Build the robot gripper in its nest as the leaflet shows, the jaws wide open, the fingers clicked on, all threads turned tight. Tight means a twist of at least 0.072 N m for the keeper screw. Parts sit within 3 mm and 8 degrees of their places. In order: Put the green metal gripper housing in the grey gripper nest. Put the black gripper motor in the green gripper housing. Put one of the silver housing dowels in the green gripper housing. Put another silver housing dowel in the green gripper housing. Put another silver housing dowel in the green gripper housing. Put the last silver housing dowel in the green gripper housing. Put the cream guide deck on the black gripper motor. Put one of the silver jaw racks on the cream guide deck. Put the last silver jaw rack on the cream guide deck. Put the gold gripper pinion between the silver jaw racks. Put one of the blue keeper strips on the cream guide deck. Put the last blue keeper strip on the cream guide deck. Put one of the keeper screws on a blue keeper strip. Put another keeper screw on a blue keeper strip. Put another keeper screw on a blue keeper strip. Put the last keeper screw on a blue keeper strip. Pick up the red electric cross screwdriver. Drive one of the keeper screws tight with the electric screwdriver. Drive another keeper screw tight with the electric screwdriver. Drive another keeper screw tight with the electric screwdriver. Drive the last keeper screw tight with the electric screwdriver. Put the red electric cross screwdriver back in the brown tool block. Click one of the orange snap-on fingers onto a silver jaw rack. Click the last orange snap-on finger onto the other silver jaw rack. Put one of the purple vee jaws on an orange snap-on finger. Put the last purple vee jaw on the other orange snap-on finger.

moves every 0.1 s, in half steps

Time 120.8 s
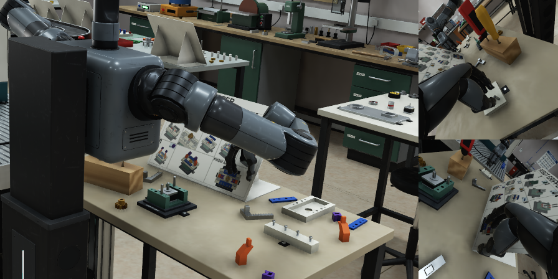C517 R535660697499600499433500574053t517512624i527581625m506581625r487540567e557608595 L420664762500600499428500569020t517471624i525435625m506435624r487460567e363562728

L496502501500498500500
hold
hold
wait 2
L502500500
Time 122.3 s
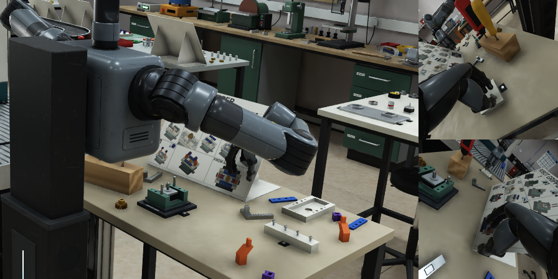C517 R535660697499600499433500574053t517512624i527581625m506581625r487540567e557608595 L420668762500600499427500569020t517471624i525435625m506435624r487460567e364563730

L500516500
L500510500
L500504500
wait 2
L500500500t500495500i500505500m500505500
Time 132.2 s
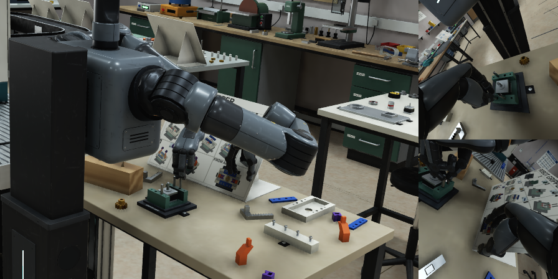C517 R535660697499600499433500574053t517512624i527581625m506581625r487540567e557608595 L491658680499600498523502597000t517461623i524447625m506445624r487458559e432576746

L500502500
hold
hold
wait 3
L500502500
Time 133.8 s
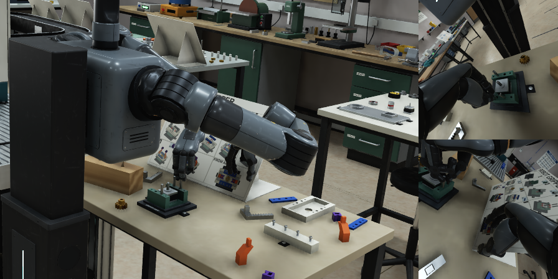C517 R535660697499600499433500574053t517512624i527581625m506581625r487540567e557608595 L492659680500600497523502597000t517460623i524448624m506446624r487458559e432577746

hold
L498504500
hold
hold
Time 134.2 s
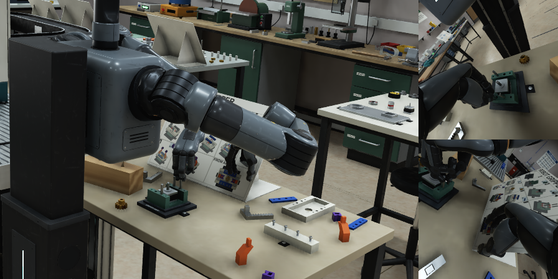C517 R535660697499600499433500574053t517512624i527581625m506581625r487540567e557608595 L492659681500600497523502597000t517460623i524448624m506446624r487458558e432577746

hold
L500500500
L500496500
L500494500
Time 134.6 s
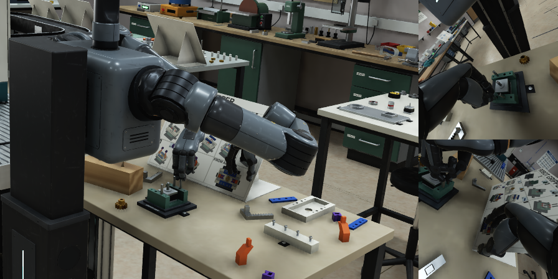C517 R535660697499600499433500574053t517512624i527581625m506581625r487540567e557608595 L492659681500600497523503597000t517460623i524448625m506446624r487458558e432577746

L500492498
hold
hold
hold
L498500502498500498500
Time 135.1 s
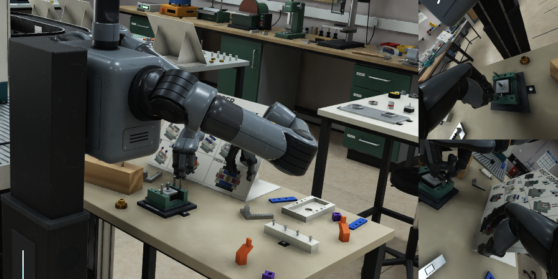C517 R535660697499600499433500574053t517512624i527581625m506581625r487540567e557608595 L492658680500600497523503597000t517460623i524448625m506446624r487458558e432576746

L496502503497500496500
L498504502497500496500
L498506500
L500506500e504498499
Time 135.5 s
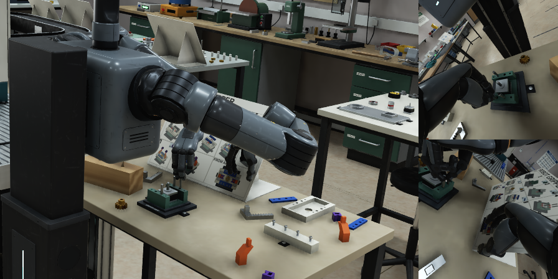C517 R535660697499600499433500574053t517512624i527581625m506581625r487540567e557608595 L491659681502600496523504597000t517460623i524448625m506446624r487458558e430577747

L500506498
hold
hold
L500502502
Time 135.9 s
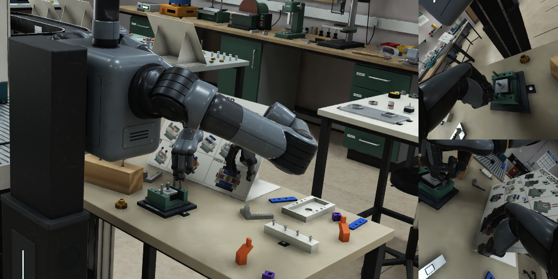C517 R535660697499600499433500574053t517512624i527581625m506581625r487540567e556608595 L491659680502600496523504597000t517460623i524448625m506446624r487458558e431577746

hold
hold
hold
L500496502
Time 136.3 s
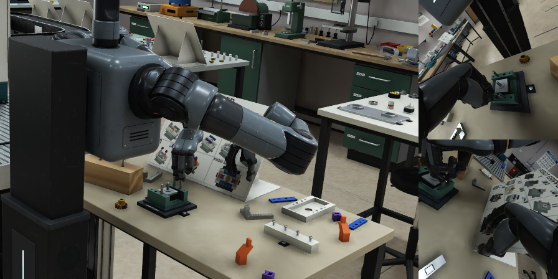C517 R535660697499600499433500574053t517512624i527581625m506581625r487540567e556608595 L491660680502600496523504597000t517460623i524448625m506446624r487458558e431577746

L500492502
hold
hold
L500498498
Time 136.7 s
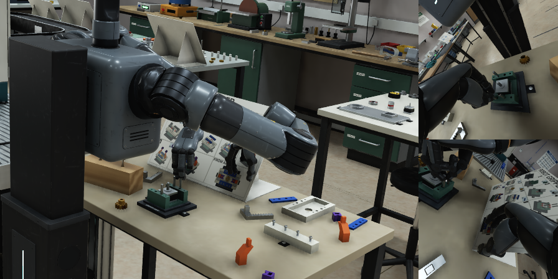C517 R535660697499600499433500574053t517512624i527581625m506581625r487540567e556608595 L491659681502600496523504597000t517460623i524448625m506446624r487458558e430576746

hold
hold
L500498500498500498500
hold
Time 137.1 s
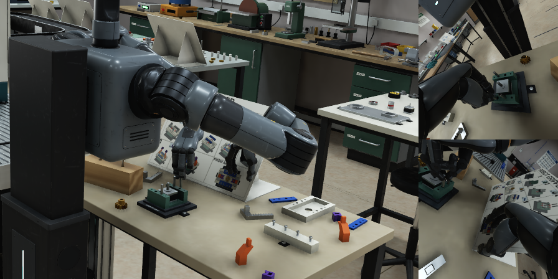C517 R535660697499600499433500574053t517512624i527581625m506581625r487540567e556607595 L491658681503600495523504597000t517460623i524448625m506446624r487458558e430576747

L500500500498500498500
hold
L500502500
hold
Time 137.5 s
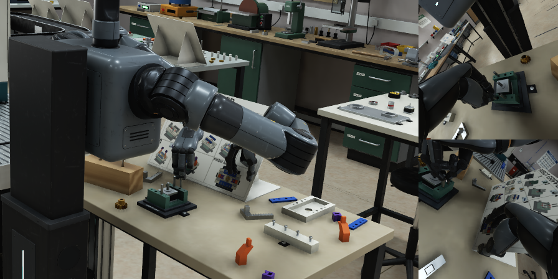C517 R535660697499600499433500574053t517512624i527581625m506581625r487540567e556607595 L491658681503600494523505597000t517460623i524448625m506446624r487458558e430577747

hold
hold
L502500498
hold
L502502498
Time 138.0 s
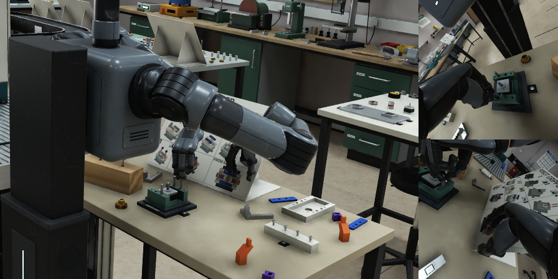C517 R535660697499600499433500574053t517512624i527581625m506581625r487540567e556607595 L492659680503600494523505597000t517460623i524448625m506446624r487458558e430577747

L500504500502500500500
L500504500
L500504500
L500504500
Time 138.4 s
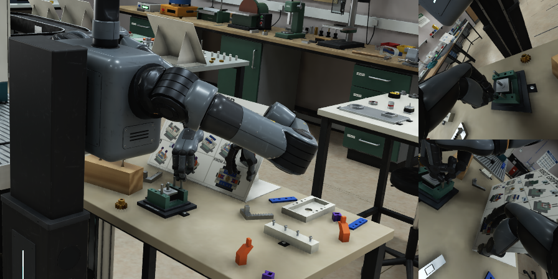C517 R535660697499600499433500574053t517512624i527581625m506581625r487540567e556607595 L492659680503600495523504597000t517460623i524448625m506446624r487458558e431577746

hold
hold
L500496500
L500492500
L500492500
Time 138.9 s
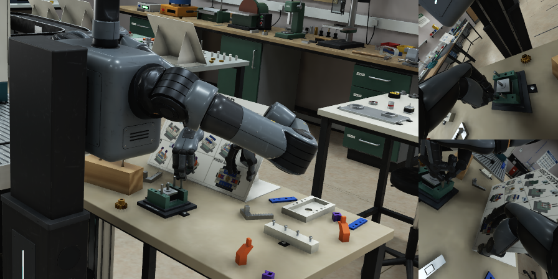C517 R535660697499600499433500574053t517512624i527581625m506581625r487540567e556608595 L492658680503600495523504597000t517460623i524448625m506446624r487458558e430577746

hold
hold
hold
L498500500500500502500
L498500500503500504500
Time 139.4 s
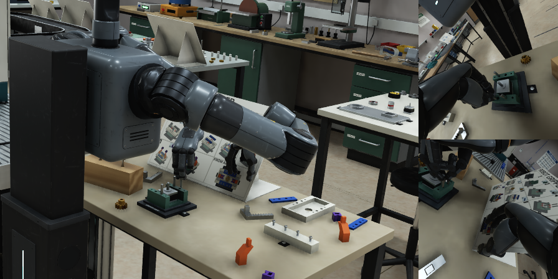C517 R535660697499600499433500574053t517512624i527581625m506581625r487540567e556608595 L492658680502600495523504597000t517460623i524448625m506446624r487458558e430577746

L500500500503500504500
hold
L500502500
hold
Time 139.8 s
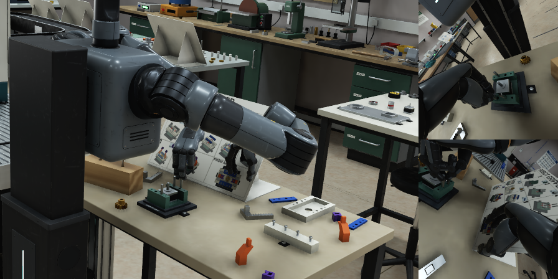C517 R535660697499600499433500574053t517512624i527581625m506581625r487540567e556607595 L492659680501600496523503597000t517460623i524448625m506446624r487458558e431577746

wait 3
L500500498
hold
L500504498
L500506500
hold
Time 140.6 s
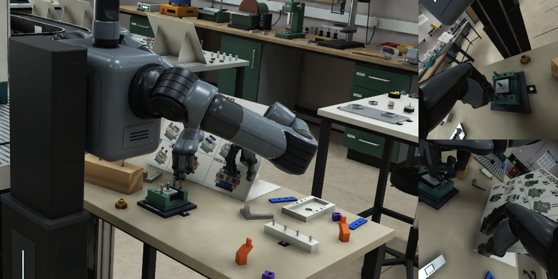C517 R535660697499600499433500574053t517512624i527581625m506581625r487540567e556608595 L492659680501600496523503597000t517460623i524448625m506446624r487458558e431577746

L500502500
hold
hold
L500498500
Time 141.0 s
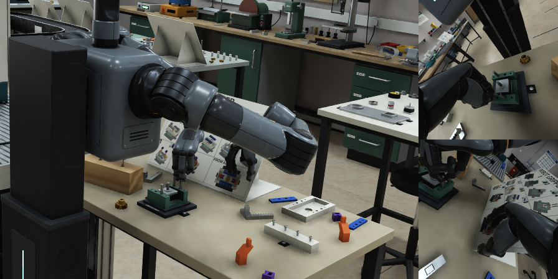C517 R535660697499600499433500574053t517512624i527581625m506581625r487540567e556607595 L492659680501600496523503597000t517460623i524448625m506446624r487458558e431577746

L500492500
hold
hold
hold
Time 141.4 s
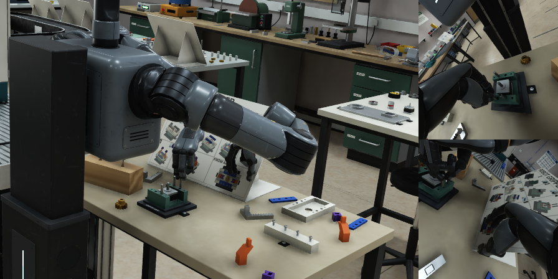C517 R535660697499600499433500574053t517512624i527581625m506581625r487540567e556608595 L492658680501600496523503597000t517460623i524448625m506446624r487458558e431577746

L500500502502500502500
hold
L502502502
L500504500
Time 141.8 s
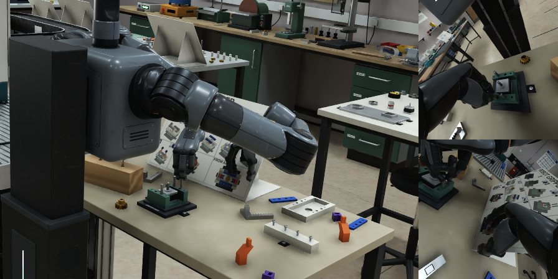C517 R535660697499600499433500574053t517512624i527581625m506581625r487540567e556607595 L492659680500600497523503597000t517460623i524448625m506446624r487458558e432577746

L500506500
L500506500
hold
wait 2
L500498500
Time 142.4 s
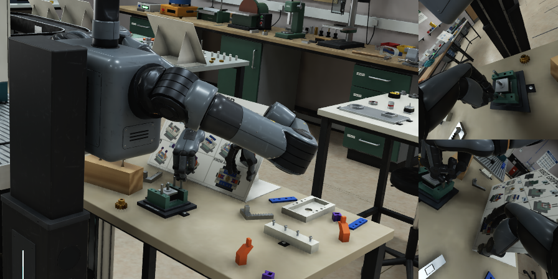C517 R535660697499600499433500574053t517512624i527581625m506581625r487540567e556607595 L492659680500600497523503597000t517460623i524448625m506446624r487458558e432577746

L498494500
L498494500
L500496500
hold
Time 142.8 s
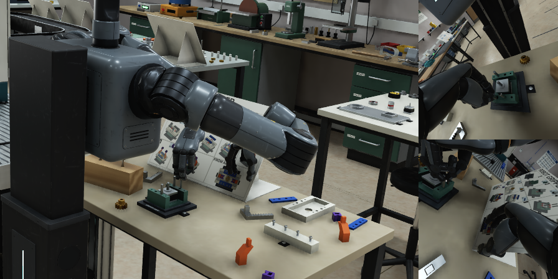C517 R535660697499600499433500574053t517512624i527581625m506581625r487540567e556608595 L492658681500600497523503597000t517460623i524448625m506446624r487458558e432577746

hold
L498500498e504494499
L496502499
L496504501
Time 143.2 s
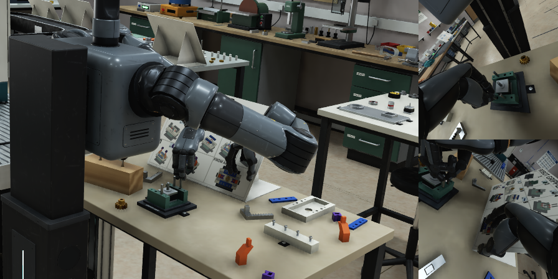C517 R535660697499600499433500574053t517512624i527581625m506581625r487540567e556607595 L491659680500600497523503597000t517460623i524448625m506446624r487458558e432576746

L498504500
L500504500
L500506500
hold
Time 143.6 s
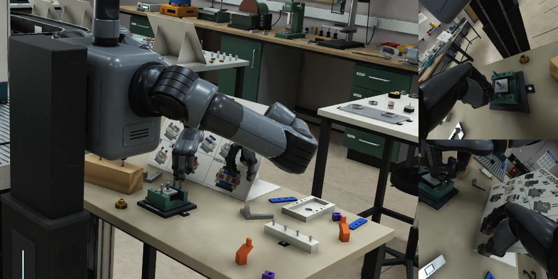C517 R535660697499600499433500574053t517512624i527581625m506581625r487540567e556607595 L491660680500600497523503597000t517460623i524448625m506446624r487458558e432576746

hold
L500504500
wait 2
Re502510498 L500498500e496506501
L500492500
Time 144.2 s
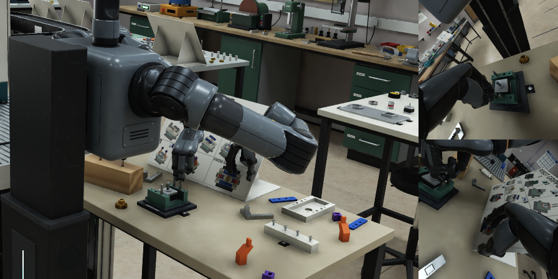C517 R535660697499600499433500574053t517512624i527581625m506581625r487540567e556608595 L491660680500600497523503597000t517460623i524448625m506446624r487458558e432577746

L500492500
hold
hold
hold
L502500500
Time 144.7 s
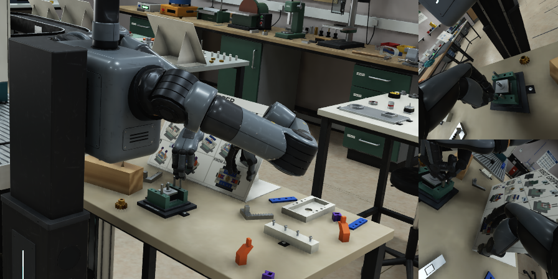C517 R535659697499600499433500574053t517512624i527581625m506581625r487540567e556608595 L491659680500600497523503597000t517460623i524448625m506446624r487458558e431577746

L504498499
L502500500
hold
hold
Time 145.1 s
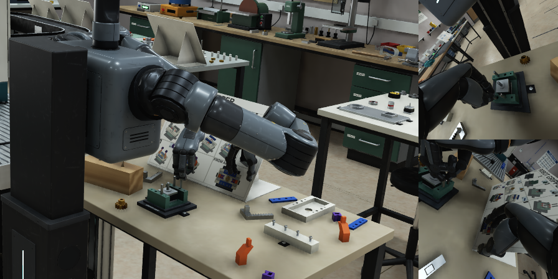C517 R535660697499600499433500574053t517512624i527581625m506581625r487540567e556608595 L492659680500600497523503597000t517460623i524448625m506446624r487458558e432577746

hold
L502500498
L503502495
L504504497
hold
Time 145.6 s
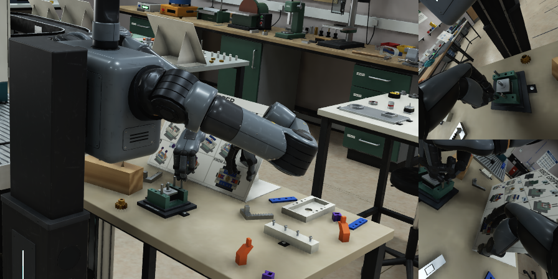C517 R535660697499600499433500574053t517512624i527581625m506581625r487540567e556608595 L492659680500600497523503597000t517460623i524448625m506446624r487458558e432578746

L500504500
L500504500
L500504500
hold
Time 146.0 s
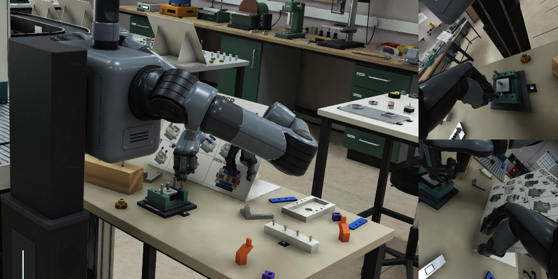C517 R535659697499600499433500574053t517512624i527581625m506581625r487540567e556608595 L492660680500600497523503597000t517460623i524448624m506446624r487458558e432578746

hold
L498498500
L498494500
hold
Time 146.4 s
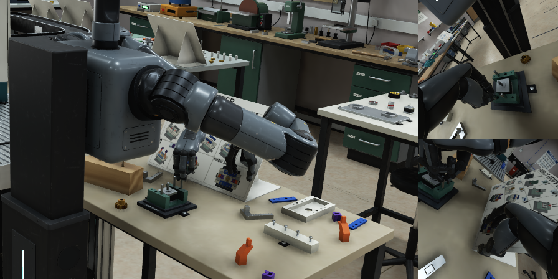C517 R535660697499600499433500574053t517512624i527581625m506581625r487540567e556608595 L492659680500600497523503597000t517460623i524448624m506446624r487458558e432578746

hold
L500498500
hold
L500500500
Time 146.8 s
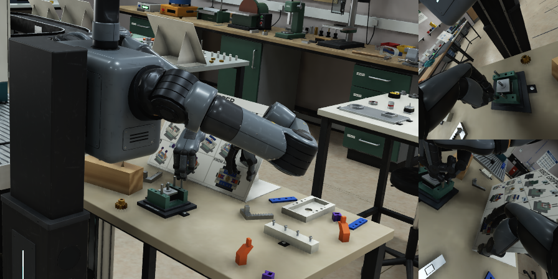C517 R535660697499600499433500574053t517512624i527581625m506581625r487540567e556608595 L492659680500600497523503597000t517460623i524448624m506446624r487458558e432578746

L496502501502500502500
L492504501505500503500
L492502501
hold
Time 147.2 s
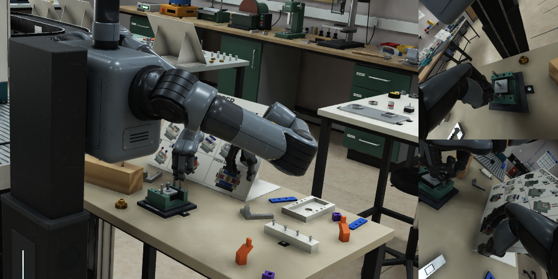C517 R535660697499600499433500574053t517512624i527581625m506581625r487540567e556608595 L491659680499600499523501597000t517460623i524448624m506446624r487458558e432577746

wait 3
L500500498
L500502498
L500504500
L500504500
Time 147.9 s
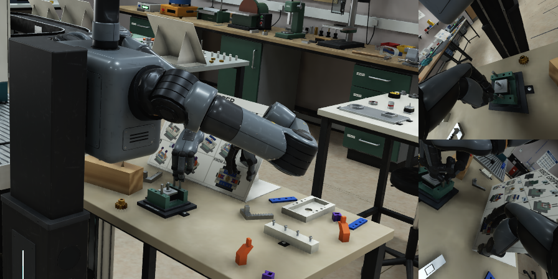C517 R535660697499600499433500574053t517512624i527581625m506581625r487540567e556608595 L491660680499600499523501597000t517460623i524448624m506446624r487458558e432577746

L500504500
L500504500
hold
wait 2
L500502500
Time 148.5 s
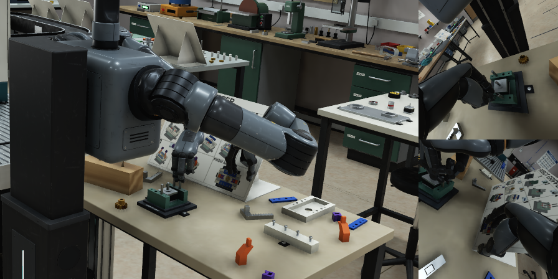C517 R535660697499600499433500574053t517512624i527581625m506581625r487540567e556608595 L491660680499600499523501597000t517460623i524448624m506446624r487458558e432578746

hold
L498502500
hold
L500500500
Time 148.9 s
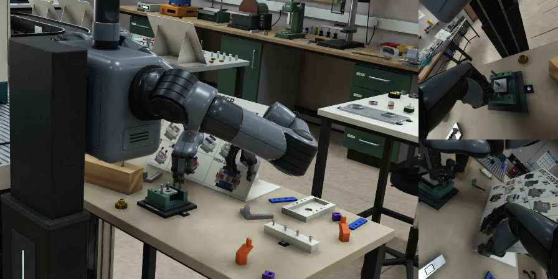C517 R535660697499600499433500574053t517512624i527581625m506581625r487540567e556608595 L491661680499600499523501597000t517460623i524448624m506446624r487458558e432578746

hold
Lt500497499i500501499m500502499
L500504502r500500501
L500506502
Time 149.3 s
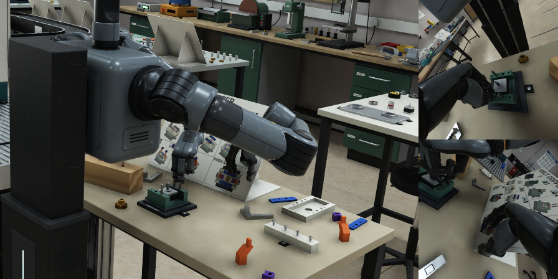C517 R535660697499600499433500574053t517512624i527581625m506581625r487540567e556608595 L491661680499600499523501597000t517460623i524448624m506446624r487458558e432578746

L498506502
hold
hold
L500500500
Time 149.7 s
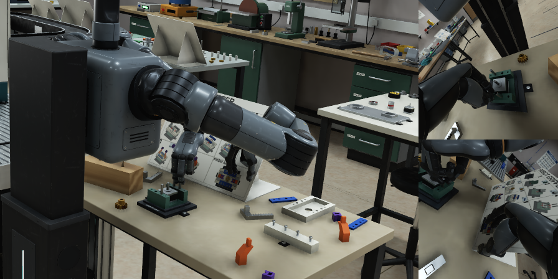C517 R535660697499600499433500574053t517512624i527581625m506581625r487540567e556608595 L491662681499600499523501597000t517460623i524447624m506446624r487458559e432579746

hold
hold
Lr500500501
Lt500501500i500499500m500499500r500501503
Lt500506501i501493501m500494501r500501505
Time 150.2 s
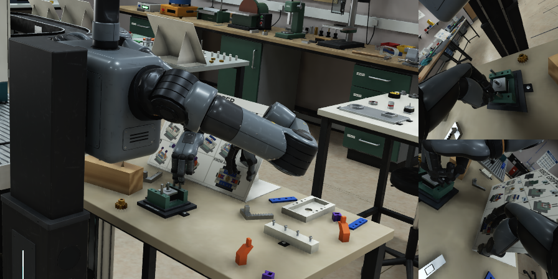C517 R535660697499600499433500574053t517512624i527581625m506581625r487540567e556608595 L491662681499600499523501597000t517460623i524447624m506446624r487459560e432579746

Lt500510501i501489501m500491501r500501506
Li501489500m500491500
Li501494500r500500503
Lm500498500
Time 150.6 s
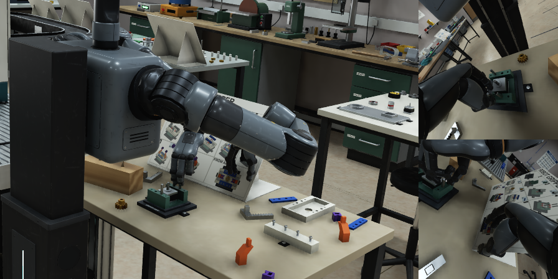C517 R535660697499600499433500574053t517512624i527581625m506581625r487540567e556608595 L491662681499600499523501597017t517469624i525436624m506436624r487460566e432579746

hold
L500498500
L500492500
L500484500
L500472500
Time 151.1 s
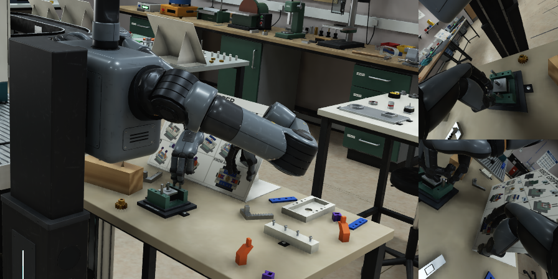C517 R535660697499600499433500574053t517512624i527581625m506581625r487540567e556608595 L491660681499600499523501597018t517470624i525436625m506436625r487459567e432578746

L500466500e492474501
L500476498e496484501
Le498494500
hold
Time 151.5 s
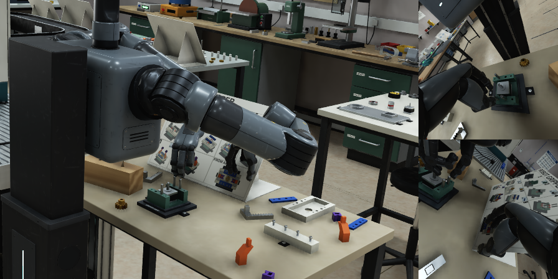C517 R535659697499600499433500574053t517512624i527581625m506581625r487540567e556608595 L491655681499600499523501597018t517470624i525436625m506436625r487459567e431575746

hold
L497490505t500502500i500499500m500499500
L490480512
L476474533
